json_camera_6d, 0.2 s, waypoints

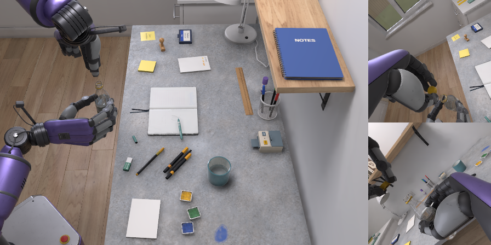R -323 -82 1508, 45 -61 65, 89 34 -30, 49, tips 26 43 217, 36 118 219, 7 118 219, -22 117 213, -48 119 191. L -326 -201 1386, 1 65 76, 30 72 -62, 19, tips 26 -59 217, 41 -105 219, 10 -104 218, -18 -75 98, -39 -73 89. Camera 1995, -1 -65 -76
{"right": {"position": [-0.323, -0.082, 1.508], "rotation": [0.038, -0.720, -0.693, 0.891, 0.338, -0.303], "gripper": 0.049, "thumb": [0.026, 0.043, 0.217], "index": [0.036, 0.118, 0.219], "middle": [0.007, 0.118, 0.219], "ring": [-0.022, 0.117, 0.213], "little": [-0.048, 0.119, 0.191]}, "left": {"position": [-0.326, -0.201, 1.386], "rotation": [0.952, -0.238, 0.191, 0.305, 0.719, -0.624], "gripper": 0.019, "thumb": [0.026, -0.059, 0.217], "index": [0.041, -0.105, 0.219], "middle": [0.010, -0.104, 0.218], "ring": [-0.018, -0.075, 0.098], "little": [-0.039, -0.073, 0.089]}}

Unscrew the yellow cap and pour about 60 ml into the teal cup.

{"right": {"position": [-0.296, -0.065, 1.493], "rotation": [0.042, -0.719, -0.694, 0.875, 0.362, -0.322], "gripper": 0.035, "thumb": [0.026, 0.071, 0.210], "index": [0.036, 0.101, 0.214], "middle": [0.008, 0.110, 0.216], "ring": [-0.021, 0.113, 0.212], "little": [-0.048, 0.118, 0.191]}, "left": {"position": [-0.325, -0.201, 1.386], "rotation": [0.952, -0.238, 0.191, 0.305, 0.720, -0.624], "gripper": 0.004, "thumb": [0.028, -0.084, 0.209], "index": [0.038, -0.091, 0.214], "middle": [0.010, -0.092, 0.213], "ring": [-0.018, -0.075, 0.098], "little": [-0.038, -0.073, 0.089]}}
